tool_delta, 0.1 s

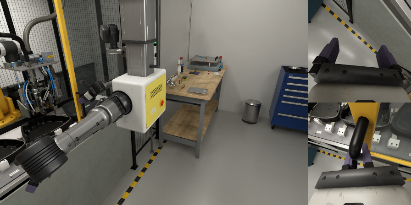R -525 538 1234, -81 59 4, 5 0 100, 16. L -556 684 646, -55 84 -5, -10 0 99, 94. Base. Camera 837, 0 41 91, 100 1 0

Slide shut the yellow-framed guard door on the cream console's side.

R512453516508500494484 L502499500 B500500500
